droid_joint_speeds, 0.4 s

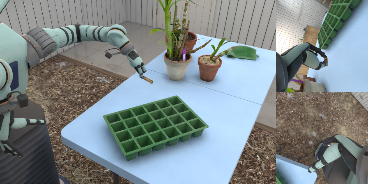R joints 98 58 -45 122 -127 137 -37, 451 -90 200, 17 62 -77, -21 -74 -64, 81, tips 13 -11 103, 18 89 104, 3 89 105. L joints -23 67 49 127 -128 66 151, 431 487 99, 24 28 -93, -92 37 -13, 0, tips 10 -30 104, 20 -46 105, 6 -38 52. Torso joints 104. Camera 955 -357 683, -45 70 -56, 84 54 0

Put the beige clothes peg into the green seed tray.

[0.01, 0.00, 0.00, 0.00, 0.00, 0.01, 0.00, 0.00, 0.000, 0.000, 0.000, 0.000, 0.000, 0.000, 0.000, 0.000, 0.000, 0.66, 0.40, -0.41, -0.17, 0.74, 0.13, 0.31, 1.00, 0.006, -0.001, -0.002, 0.000, 0.003, -0.001, 0.000, 0.000, 0.000, -0.002]
